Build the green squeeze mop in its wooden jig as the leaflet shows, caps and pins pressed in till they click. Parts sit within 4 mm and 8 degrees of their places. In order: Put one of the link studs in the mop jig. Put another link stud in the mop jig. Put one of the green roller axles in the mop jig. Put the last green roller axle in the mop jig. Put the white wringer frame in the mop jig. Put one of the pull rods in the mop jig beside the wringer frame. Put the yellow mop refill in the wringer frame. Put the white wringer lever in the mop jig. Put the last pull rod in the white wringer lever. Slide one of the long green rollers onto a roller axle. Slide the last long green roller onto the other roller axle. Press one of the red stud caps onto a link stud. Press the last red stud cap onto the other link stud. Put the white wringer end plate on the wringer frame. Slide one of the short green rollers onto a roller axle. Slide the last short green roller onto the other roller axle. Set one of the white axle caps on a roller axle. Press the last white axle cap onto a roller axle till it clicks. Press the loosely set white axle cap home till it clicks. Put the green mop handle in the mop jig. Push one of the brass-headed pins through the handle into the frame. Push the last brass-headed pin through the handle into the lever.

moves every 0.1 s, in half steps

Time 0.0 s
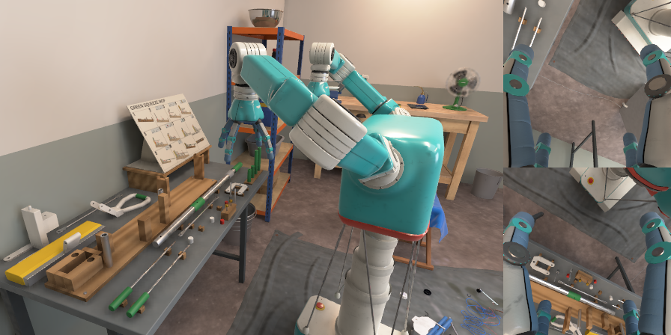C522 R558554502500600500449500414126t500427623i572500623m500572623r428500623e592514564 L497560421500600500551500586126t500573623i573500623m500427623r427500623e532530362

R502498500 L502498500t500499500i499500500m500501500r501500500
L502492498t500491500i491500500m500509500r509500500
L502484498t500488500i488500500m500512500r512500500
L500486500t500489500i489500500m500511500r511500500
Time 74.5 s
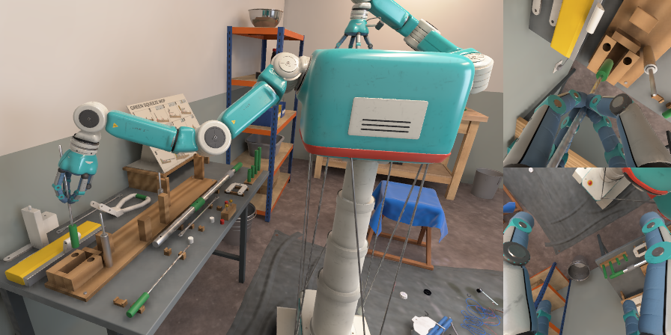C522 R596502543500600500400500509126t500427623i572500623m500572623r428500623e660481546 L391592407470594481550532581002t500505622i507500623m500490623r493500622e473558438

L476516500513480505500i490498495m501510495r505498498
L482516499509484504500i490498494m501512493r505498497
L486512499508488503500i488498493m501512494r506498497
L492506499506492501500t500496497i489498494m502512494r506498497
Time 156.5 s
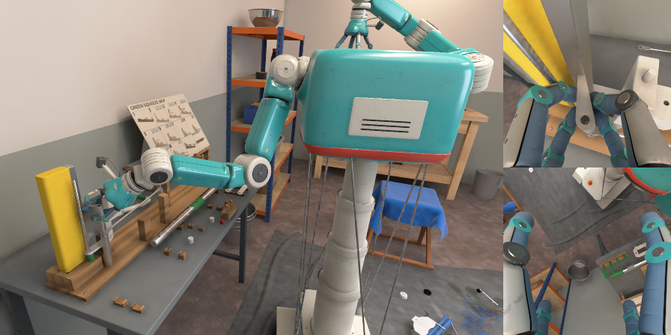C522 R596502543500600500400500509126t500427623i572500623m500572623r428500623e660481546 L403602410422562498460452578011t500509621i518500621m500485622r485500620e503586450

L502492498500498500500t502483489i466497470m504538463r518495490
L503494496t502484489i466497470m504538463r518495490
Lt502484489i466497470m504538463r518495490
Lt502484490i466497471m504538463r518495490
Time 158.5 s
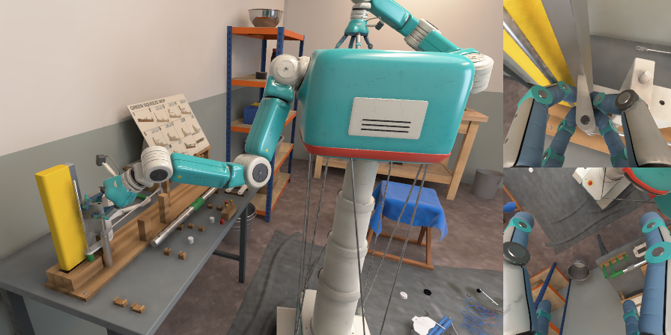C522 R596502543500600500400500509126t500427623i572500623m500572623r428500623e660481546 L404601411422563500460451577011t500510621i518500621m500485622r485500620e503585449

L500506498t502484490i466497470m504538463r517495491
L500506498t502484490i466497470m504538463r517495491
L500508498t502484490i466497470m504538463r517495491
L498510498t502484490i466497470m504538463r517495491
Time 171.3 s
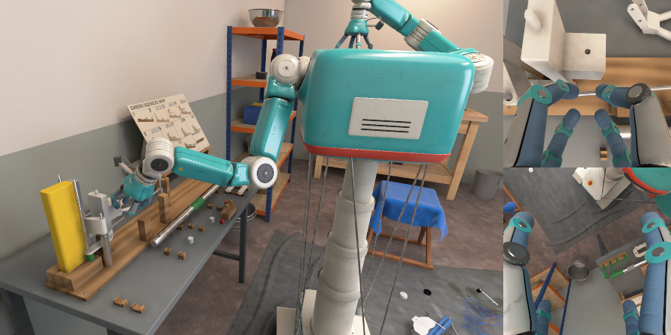C522 R596502543500600500400500509126t500427623i572500623m500572623r428500623e660481546 L416608428446582518468460586027t500521623i521500623m500480623r479500623e507585447

L492506499
L490506500
L490506500
L490508500
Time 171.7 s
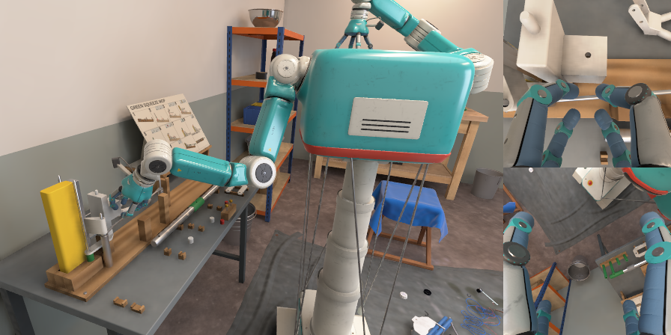C522 R596502543500600500400500509126t500427623i572500623m500572623r428500623e660481546 L415610428446582518468460586028t500521623i521500623m500480623r479500623e506585447

L490508498
L490506498
L492502501502500498500
L492500501
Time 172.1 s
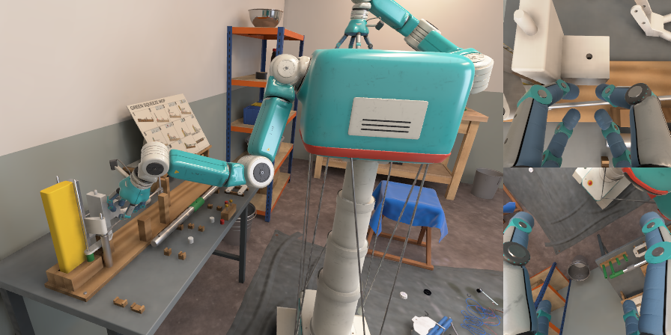C522 R596502543500600500400500509126t500427623i572500623m500572623r428500623e660481546 L413611428446582518467460586028t500521623i520500623m500480623r479500623e505585447

L490500500
L490500500
hold
Li501500500
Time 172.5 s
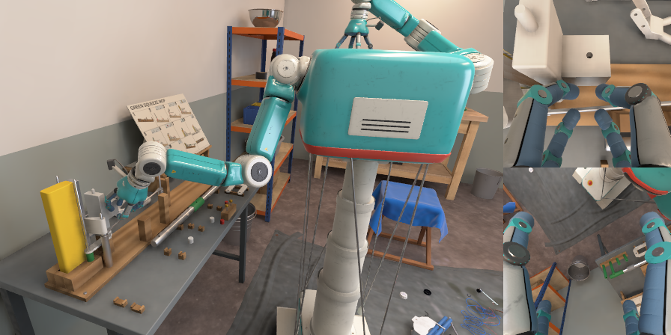C522 R596502543500600500400500509126t500427623i572500623m500572623r428500623e660481546 L411611429446582518467460585028t500521623i520500623m500480623r479500623e503584447

hold
hold
L516484499e512508510
L534466502498502500500e525512509
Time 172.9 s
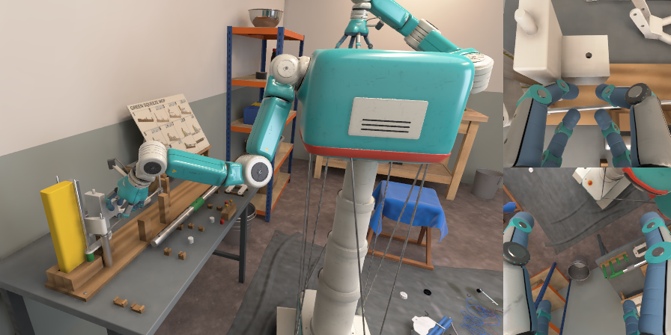C522 R596502543500600500400500509126t500427623i572500623m500572623r428500623e660481546 L413610429446582518467460585027t500521623i521500623m500480623r479500623e504585448

L538446515496504499500
L529436528494510499500
L507456542482526497500
L485490550472540495500
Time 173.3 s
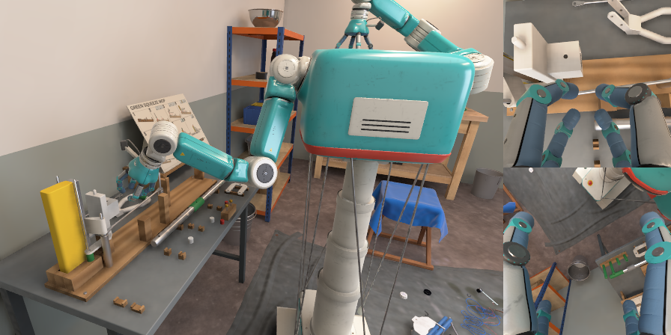C522 R597502543500600500400500509126t500427623i572500623m500572623r428500623e660481546 L418599435449584517476467591027t500521623i521500623m500480623r479500623e507585446

L472508554469546494500
L470514551469548492500
L473514550471548493500
L473514550473550493500
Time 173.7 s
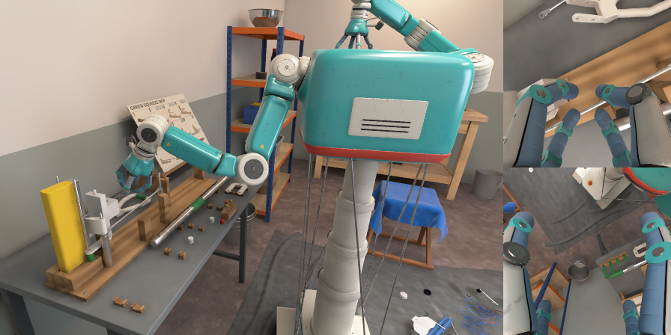C522 R596502543500600500400500509126t500427623i572500623m500572623r428500623e660481546 L413602447459590514510489599027t500521623i521500623m500480623r479500623e500582444

L472514552477550492500
L472514552477550492500
L472514552477552492500
L472516552479554490500
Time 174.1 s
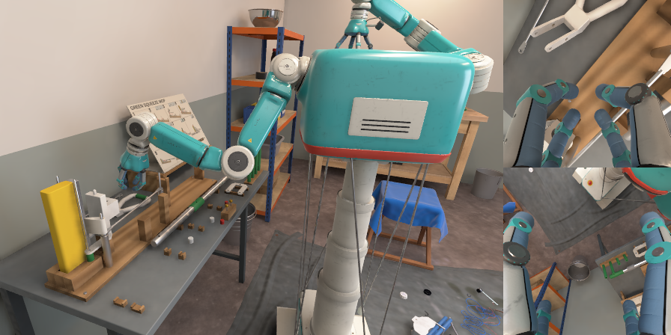C522 R596502543500600500400500509126t500427623i572500623m500572623r428500623e660481546 L407605458471595511547505588027t500521623i521500623m500480623r479500623e491577444

L473514550481552490500
L473514550481552490500
L472514552484554489500
L472514552486554489500
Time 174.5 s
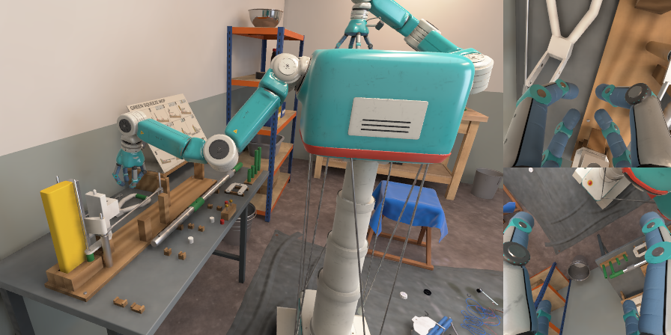C522 R596502543500600500400500509126t500427623i572500623m500572623r428500623e660481546 L402609470483598507579509561027t500521623i521500623m500480623r479500623e479571447

L472514552486552489500
L473514550488552490500
L475512546490550490500
L478512541492544490500
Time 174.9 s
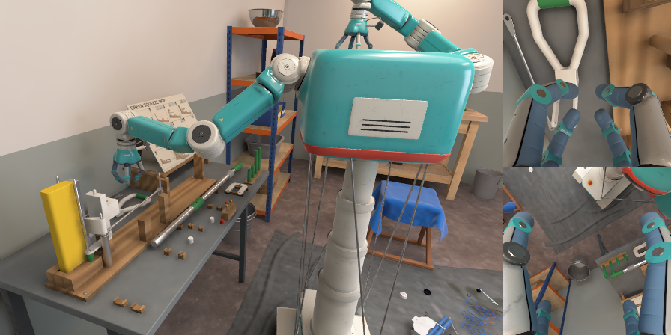C522 R596502543500600500400500509126t500427623i572500623m500572623r428500623e660481546 L396613480494600502597506525027t500521623i521500623m500480623r479500623e467564455

L481510535494536491500
L482508529496532491500
L486506522497526493500
L491504517499520496500
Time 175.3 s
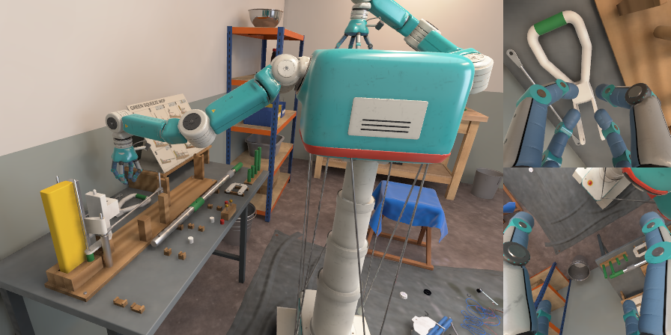C522 R596502543500600500400500509126t500427623i572500623m500572623r428500623e660481546 L393615487501600499600499500027t500521623i521500623m500480623r479500623e460558464

L494500509500510498500
hold
hold
hold
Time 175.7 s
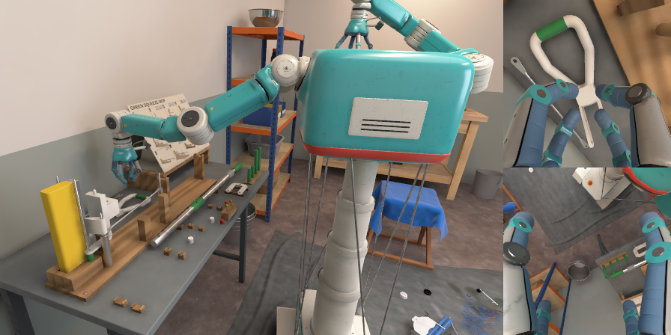C522 R596502543500600500400500509126t500427623i572500623m500572623r428500623e660481546 L392615489502600499600498496027t500521623i521500623m500480623r479500623e459557466

R501502496 L501504496
R501516496e502524502 L500516498e501518508
R498532498e501540504 L500532498e499534508
R498544498e503550505 L500546498e498542510
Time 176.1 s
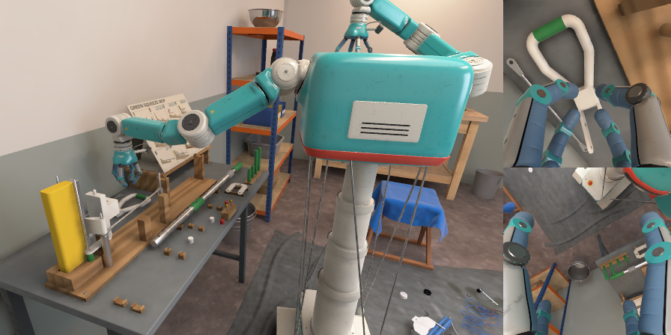C522 R597506543500600500400500509126t500427623i572500623m500572623r428500623e660485546 L392619488502600499600498496027t500521623i521500623m500480623r479500623e459561466

R498544498e503548505 L498546498e498540510
R500540498e503546505 L498540498e499538508
R501534496e502542502 L498534500e499536506
R499528496e500540502 L500530500e497536504
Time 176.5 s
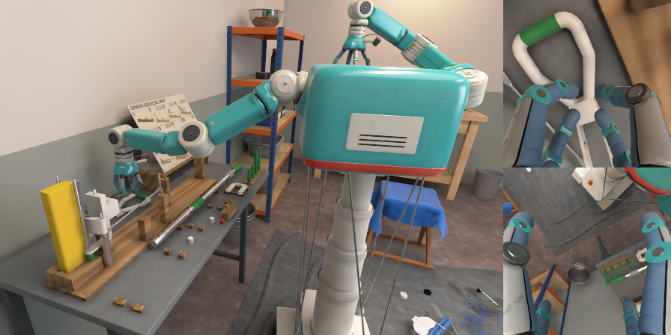C522 R597516543500600500400500509126t500427623i572500623m500572623r428500623e661494547 L392629488502600499600498496027t500521623i521500623m500480623r479500623e459569466

R499516496e498530500 L500518498e498532502
hold
hold
hold
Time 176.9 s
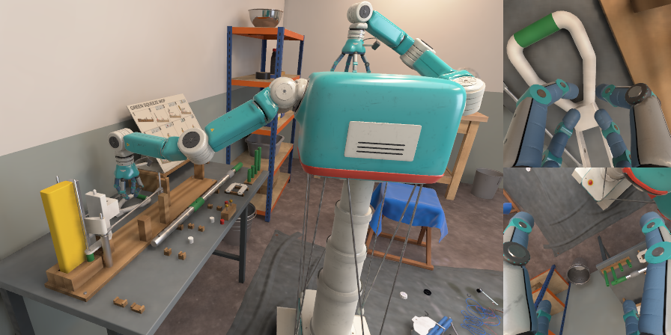C522 R597518543500600500400500509126t500427623i572500623m500572623r428500623e660497546 L392631488502600499600498496027t500521623i521500623m500480623r479500623e459573466

hold
hold
L497520493t500504500i504500500m500495500r496500500
L496540489498500500500
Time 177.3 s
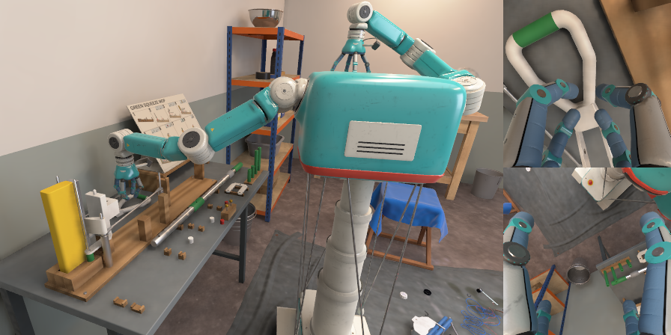C522 R597518543500600500400500509126t500427623i572500623m500572623r428500623e660497547 L392633488502600499600498496029t500522623i522500623m500479623r479500623e459573466

L496550491i503500500
L497548495
L499540496
L498528498
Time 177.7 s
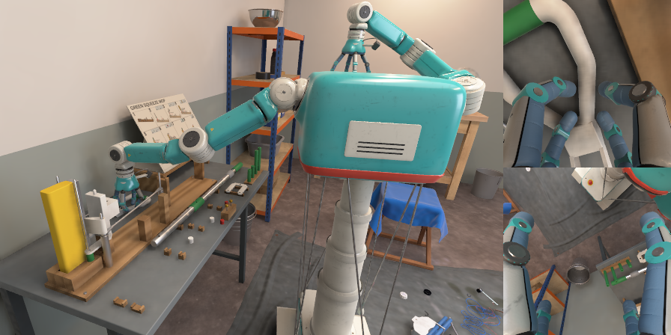C522 R597518543500600500400500509126t500427623i572500623m500572623r428500623e660497547 L392643487502600498600498496036t500525623i524500623m500475623r476500623e459574471

L498516498
hold
L500500498
hold
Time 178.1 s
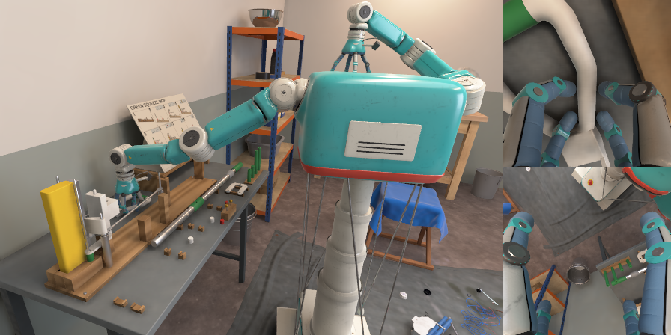C522 R597518543500600500400500509126t500427623i572500623m500572623r428500623e660497547 L392645487502600498600498496036t500525623i525500623m500475623r476500623e459574472

Lt500497500i496500500m500503500r503500500
Lt500496500i495500500m500504500r504500500
hold
Lt500496500i495500500m500504500r504500500
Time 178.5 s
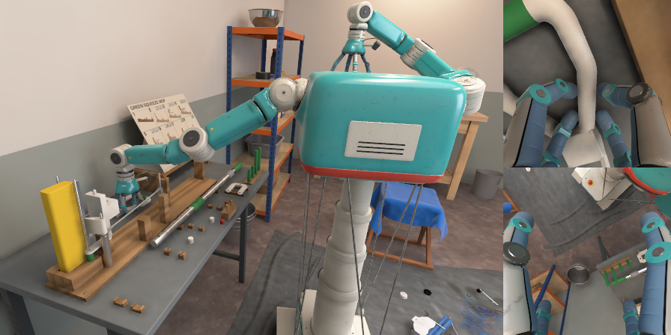C522 R597518543500600500400500509126t500427623i572500623m500572623r428500623e660497547 L392645487502600498600498496030t500521623i521500623m500478623r478500623e459574472

Lt500496500i495500500m500504500r504500500
Li495500500m500504500r504500500
Lt500501500i500500499m500504500r499500500
Lt500496498i492500496m500506497r507500497
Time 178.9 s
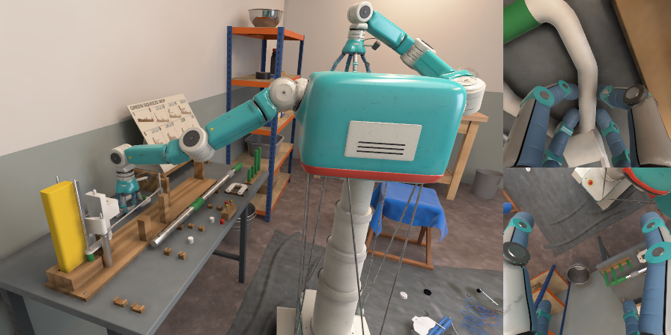C522 R597518543500600500400500509126t500427623i572500623m500572623r428500623e660498547 L392645487502600498600498496026t500520623i519500624m500481623r480500623e459574472

Lt500487494i480500490m500518491r518500491
Lt500479489i471500482m500527483r528500483
Lt500479488i471500481m500528482r529500481
hold
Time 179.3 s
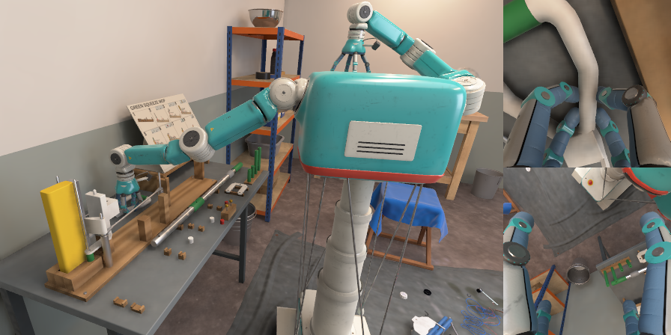C522 R597518543500600500400500509126t500427623i572500623m500572623r428500623e660498547 L392646487502600498600498496020t500517622i516500622m500484622r483500622e459574472

hold
hold
hold
L498496500
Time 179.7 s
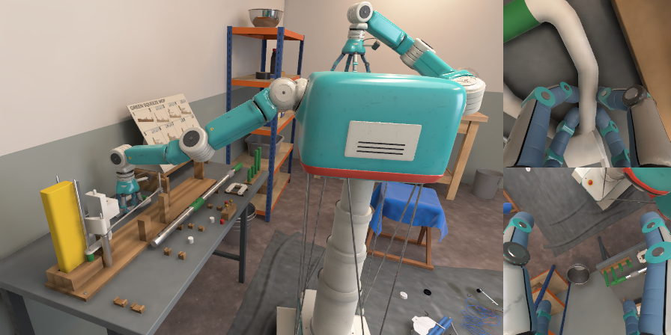C522 R597518543500600500400500509126t500427623i572500623m500572623r428500623e660498547 L392646487502600498600498496020t500517622i516500622m500484622r483500622e459574472

hold
hold
L498498498
hold
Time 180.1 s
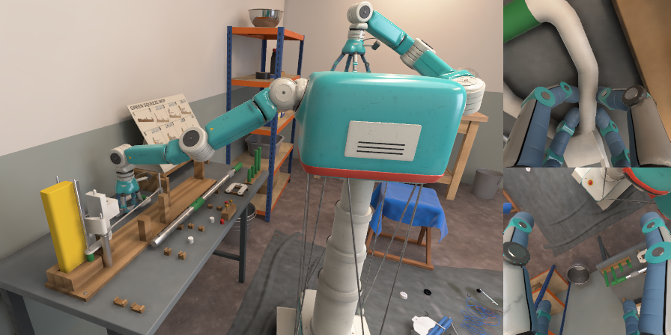C522 R597518543500600500400500509126t500427623i572500623m500572623r428500623e660498547 L391646487502600498600498496020t500517622i516500622m500484622r483500622e459574473

L498496500
R499488496e502496500 L498488500e499492504
R499470496e502478500 L500472498e500476502
R501456496e502464500 L500456498e500462500
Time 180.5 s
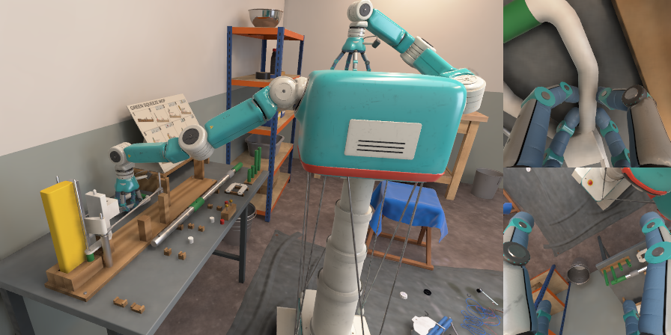C522 R596515543500600500400500509126t500427623i572500623m500572623r428500623e660495546 L391643487502600498600498496020t500517622i516500622m500484622r483500622e458571472

R501448496e500460500 L500448498e500458498
R500452498e500462500 L500450498e500460500
R498456498e502464500 L498456498e499460504
R498462498e504468503 L498462498e499462506
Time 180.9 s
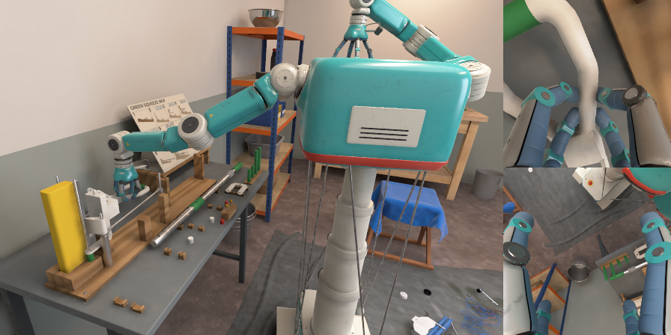C522 R596505543500600500400500509126t500427623i572500623m500572623r428500623e660485546 L391632487502600498600498496020t500517622i516500622m500484622r483500622e458562471

R499472496e505476505 L500472498e498462512
L500488498i472501482r527501482
hold
hold
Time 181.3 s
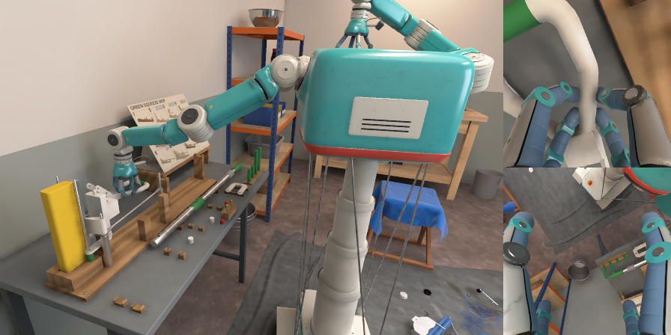C522 R596502543500600500400500509126t500427623i572500623m500572623r428500623e660481546 L392629487502600498600498496020t500517622i516500622m500484622r483500622e458557472

hold
R501496496 Li473501482m500527482r527501482
Rt500507500i493500500m500494500r506500500 L500490500500502500500
Rt500512500i488500500m500488500r512500500 L506472503502510498500i473501483r527501483
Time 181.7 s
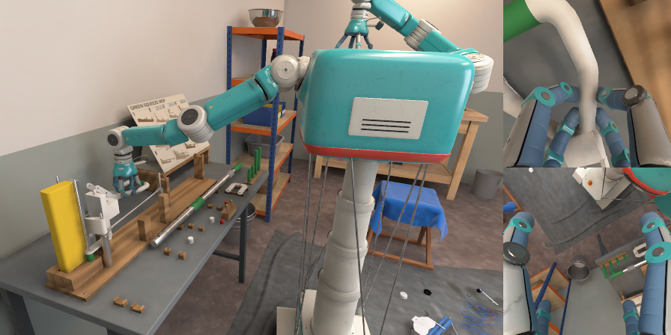C522 R596502543500600500400500509126t500429623i571500623m500571623r429500623e660481546 L391629487502600498600498495020t500517622i516500622m500484622r483500622e458557472

Rt500511500i489500500m500489500r511500500 L511450504505520497500i473501483r527501483
Rt500509499i490500499m500490499r510500499 L515430505507528495500i473501483r527501483
Rt500506500i489500500m500490500r510500500 L517420507507532493500t500480488i473501483r527501483
Rt500505500i489500500m500489500r511500500 L519412510508534491500i473501483r527501483
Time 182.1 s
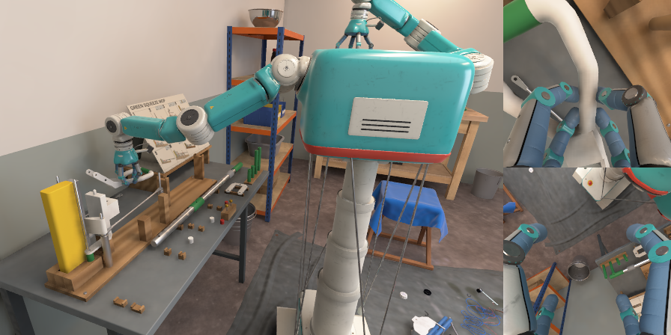C522 R597502543500600500400500509102t500442623i557500623m500557623r443500623e660481546 L395615489506600502597495476020t500517622i516500622m500484622r483500622e459556464

Rt500505500i488500500m500488500r512500500 L520410512510536492500i473501483r527501483
Rt500506500i489500500m500489500r511500500 L521410510511536494500i473501483r527501483
Rt500507500i489500500m500489500r511500500 L519408510511536494500i473501483r527501483
Rt500508500i488500500m500488500r512500500 L518408511511536494500i473502483r527502483e483450481
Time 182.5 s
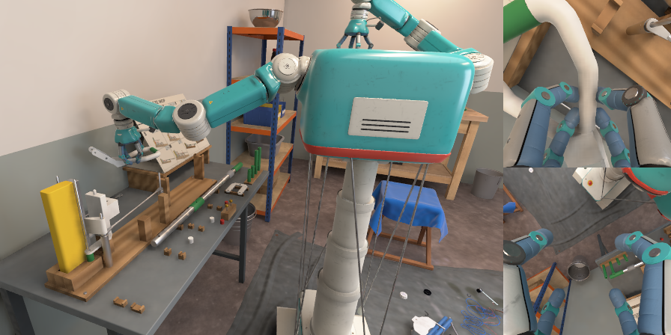C522 R597502543500600500400500509082t500449623i544500623m500544623r456500623e660481546 L399596492513599507587492451020t500517622i516500622m500484622r483500622e458550458

Rt500509500i488500500m500488500r512500500 L520412512513536494500i473502483r527502483e481432470
Rt500509500i488500500m500488500r512500500 L522414512513536494500i473502483r527502483e483426472
Rt500511500i489500500m500488500r512500500 L526418515513534494500i473502483r527502483e485434483
Rt500512500i494500500m500494500r506500500 L529426518513534494500i473502483r527502483e489454494
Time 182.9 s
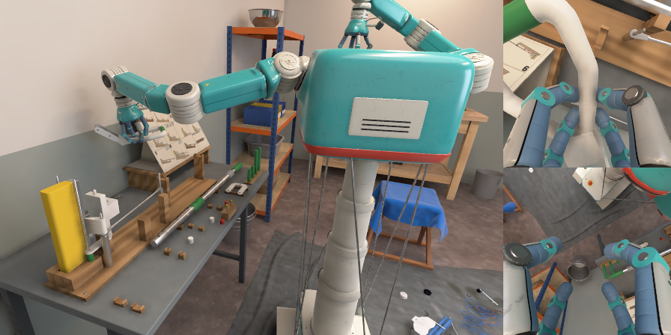C522 R597502543500600500400500509058t500460623i531500624m500531624r469500624e660481546 L404577495519597512570495429020t500517622i516500622m500484622r483500622e455535451

Rt500512500i495500500m500495500r505500500 L533436520514534492500i473502483r527502483e491472504
Rt500503500i495500499m500495499r505500499 L538446525514534490500i473502483r527502483e493472505
Rt500512496i480500492m500479492r521500492 L546456529514534490500i473502483r527502483e493480507
Rt500505500i499500500m500499500r501500500 L551464532514532488500i473502483r527502483e495484507
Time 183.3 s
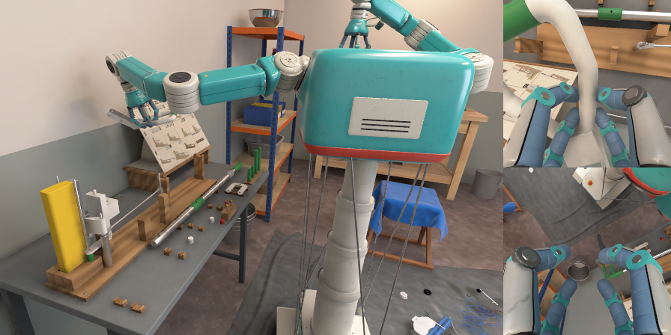C522 R596502543500600500400500509039t500470623i522500622m500522622r478500622e660481546 L412565502529594516549499413020t500517622i516500622m500484622r483500622e454530450

Rt500513496i486500494m500486494r514500494 L554474536515532486500i473502483r527502483e492482511
Rt500499501i509500503m500509503r491500503 L558484539513532486500i473502483r527502483
Rt500498501m500508502r492500502 L564490540513532484500i473502483r527502483e495504517
L565494543515532484500i473502483r527502483e492498519
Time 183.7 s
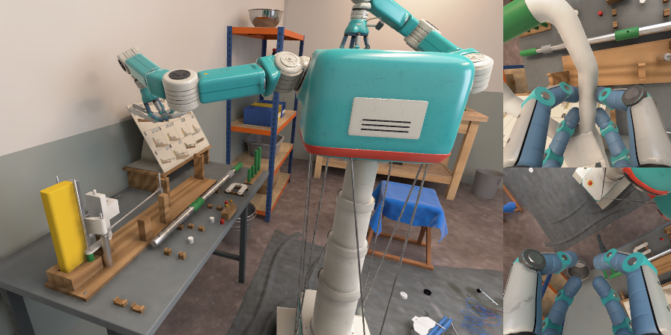C522 R596502543500600500400500509031t500476622i520500622m500520622r480500622e660481546 L426561511543589516527505404020t500517622i516500622m500484622r483500622e453528451

L565498543517530485500i473502483r527502483e492502521
L567498543517528483500i473502483r527502483e493514525
L567498545519528483500i473502483r527502483e493510525
L565500544520526481500i473502483r527502483e491502529
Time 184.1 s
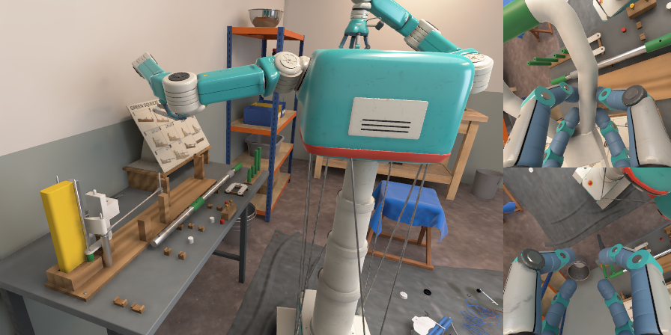C522 R596502543500600500400500509038t500475623i525500623m500526623r474500623e660481546 L441561521557580516506516401020t500517622i516500622m500484622r483500622e452530453

L565498543520526479500i473502483r527502483
L565498543522524480500i473502483r527502483e492514535
R494502499499502504500 L563498542522522480500i473502483r527502482e492508533
R483514503500506512500e516508503 L563498542520522477500i473502483r527502482e493514539
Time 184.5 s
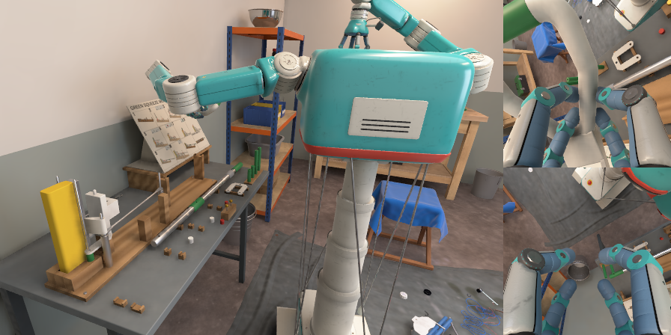C522 R596502543499600500400499510038t500475623i525500623m500526623r474500623e660482546 L455561531572568516492531405020t500517622i516500622m500484622r483500622e451532458

R470530507498508522500e526508505 L563498542520520477500i473502483r527502482e496528544
R457542510497512530500e531516508 L561498542523518476500i473502483r527502482e500538547
R448552515493516537500e530544516 L560500539523518474500t500480487i473502483r527502482
R440562517490518543500e522580524 L560500539523516474500i473503483r527502482
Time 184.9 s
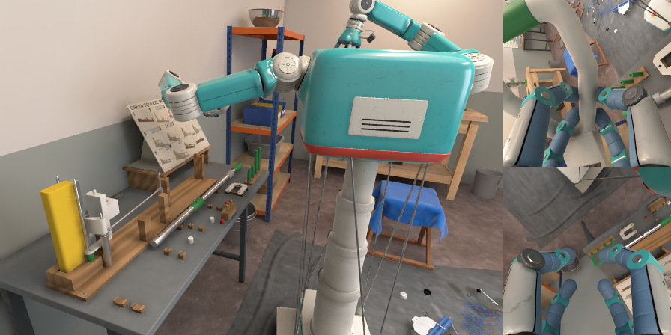C522 R587512546478597498404478519038t500475623i525500623m500526623r474500623e666485548 L470562541585550514486548414020t500517622i516500622m500484622r483500622e452540466

R434568518489520549500e518604526 L560498539523514474500i473503483r527503483
R432570518487520550500e519612520 L560498539523514474500i473503483r527503483
R432570518485518548500e514616513 L560500538523512474500i473503483m499527481r527503483
R430570518485516548500 L558500539523508474500i473503483r527503483
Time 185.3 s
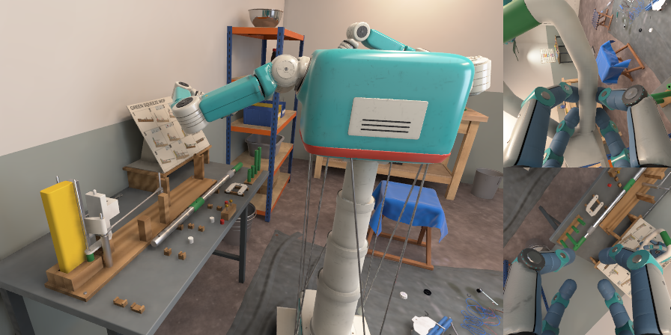C522 R571527551444583494422449536038t500475623i525500623m500526623r474500623e668508552 L483562551595530512489565425020t500517622i516500622m500484622r483500622e455551475

R430572518483516550500 L558500539523506472500i473503483r527503483e535566555
R431572520481516549500 L560500539525506472500t500480488i473503484r527503483e542568559
R431572520479514547500 L560500539525506474500i473503484r527503483
R432570516479512547500 L560500539525504472500i473503483r527503483
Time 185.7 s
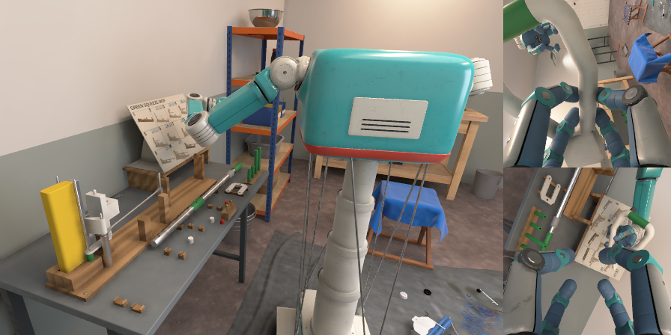C522 R555543556417556492449432552038t500475623i525500623m500526623r474500623e667535549 L497562560599507510500579439020t500517622i516500622m500484622r483500622e463565484

R434568514480510545500 L558500539523502472500i473503483r527503483
R440560515480508541500 L556500537523500474500i473503483r527503483
R449552513481506535500 L555498534523498474500i473503483r527503483
R455544510484504530500 L548498529518498477500i473503483r527503483
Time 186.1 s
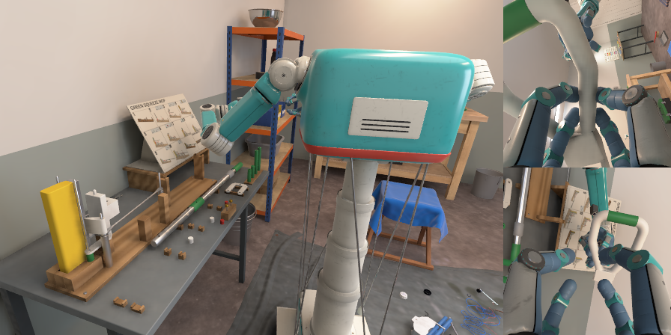C522 R542556560404527491474429566038t500475623i525500623m500526623r474500623e659557539 L510562569598485509518587454020t500517622i516500622m500484622r483500622e474576493

R464534508487504524500 L538500523515498483500i473503483r527503483
R471526505490502519500 L529500518511496486500i473503483m499527482r527503483
R480518500495500513500 L520498512508496489500i473503483m499527482r527503483
R490506498499500508500 Li473503483m499527482r527503483
